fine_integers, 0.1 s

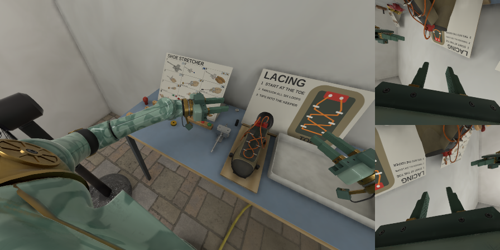R 572 -156 246, 62 78 -1, -78 62 -1, 40. L 563 159 246, 66 -75 0, 75 66 1, 40. Base. Camera 134 43 574, 58 37 -72, 54 -84 0
57170,-15598,24610,-7099,14609,6934,4007,56339,15855,24623,6763,14659,-6589,4008,0,0,0

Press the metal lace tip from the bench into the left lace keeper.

done
